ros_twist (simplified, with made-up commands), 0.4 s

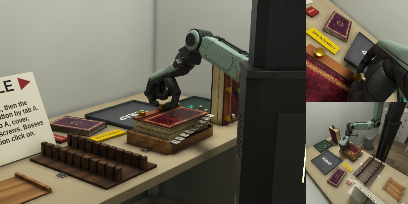R 417 281 91, 1 0 -100, 64 77 0, 12, tips 22 34 128, 23 78 130, 8 52 89, -13 48 80. Base. Camera -1185 340 535, 97 -2 -26, -1 -100 1

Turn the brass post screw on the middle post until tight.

twist: {linear: {x: -0.001, y: 0.004, z: 0.000}, angular: {x: -0.01, y: 0.01, z: 1.20}}
gripper: {position: 0.012}
thumb: {thumb_x: 0.000, thumb_y: 0.000, thumb_z: 0.000}
index: {index_x: 0.000, index_y: 0.000, index_z: 0.000}
middle: {middle_x: 0.000, middle_y: 0.000, middle_z: 0.000}
ring: {ring_x: 0.000, ring_y: 0.000, ring_z: 0.000}
cmd_vel: {linear: {x: 0.000, y: 0.000}, angular: {z: 0.000}}
